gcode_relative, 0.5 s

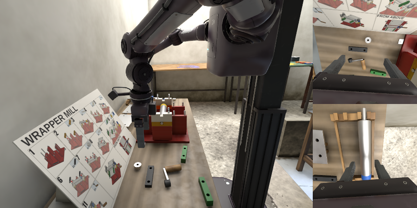R 525 -512 71, 1 0 -100, 7 -100 0, 52. L 399 267 152, 0 0 -100, 0 -100 0, 105. Base. Camera 306 763 440, 9 -94 -34, -100 -8 -4

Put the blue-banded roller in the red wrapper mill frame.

T1 G91 G1 X-1.7 Y-1.6 Z-33.1 A-0.1 B0.5 C-2.8 S52.0
